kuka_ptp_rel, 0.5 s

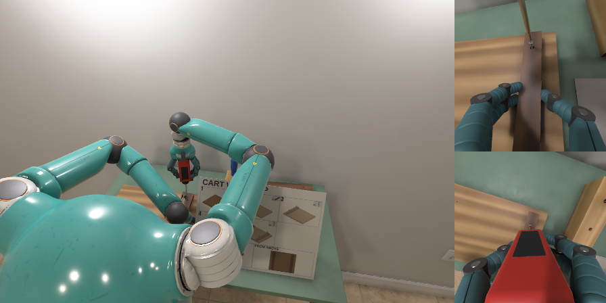R joints 96 33 -68 89 -93 94 -39, 476 -4 184, 4 1 -100, 41 -91 1, 35, tips 0 -26 145, 12 26 146, -12 26 146. L joints 95 15 -100 109 -130 97 33, 386 -14 39, 56 22 -80, 9 -98 -20, 28, tips 0 23 145, 12 -20 146, -12 -24 147. Torso joints 469. Base. Camera -265 -321 886, 79 16 -60, 23 -97 3

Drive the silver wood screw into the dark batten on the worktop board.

R: PTP_REL {A1 -0.41, A2 -0.04, A3 -0.25, A4 0.02, A5 -0.35, A6 -0.37, A7 -0.07}
R: GRIP(20.3)
L: PTP_REL {A1 -0.02, A2 0.02, A3 -0.01, A4 -0.04, A5 -0.01, A6 -0.05, A7 -0.04}
L: GRIP(13.0)
